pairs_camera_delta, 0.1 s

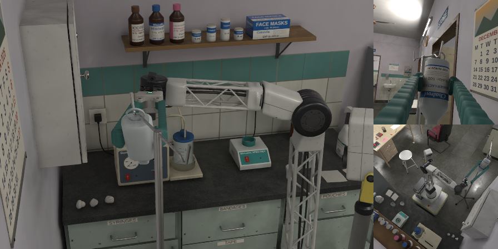R -115 29 1239, -2 33 -94, -100 2 3, 71. Camera 1308, 0 -89 -45

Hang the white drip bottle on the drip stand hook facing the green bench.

position x=-2 y=+12 z=-7 rotation rx=-6.7 ry=-2.8 rz=-1.2 grip=-9
